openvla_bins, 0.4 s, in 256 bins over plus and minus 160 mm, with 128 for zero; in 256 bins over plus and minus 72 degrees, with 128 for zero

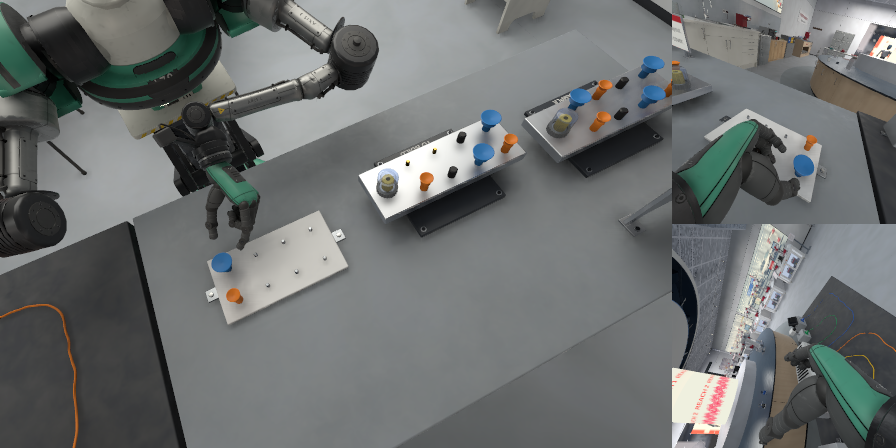R -640 12 240, 24 82 -53, -89 40 23, 96, tips 15 -12 123, 21 106 124, 4 106 125, -13 107 122, -28 104 102. L -204 26 673, -23 92 31, -92 -31 23, 27, tips 15 -17 124, 15 -76 126, 6 -43 74, -10 -40 66, -21 -39 60. Base. Camera 665, -8 -44 -90

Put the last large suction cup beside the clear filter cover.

128 128 128 128 128 128 255 128 128 128 128 128 128 128 128 128 128 128 128 128 128 128 123 146 133 128 128 128 71 128 128 128 128 128 128 128 128 128 128 128 128 128 128 128 128 128 128
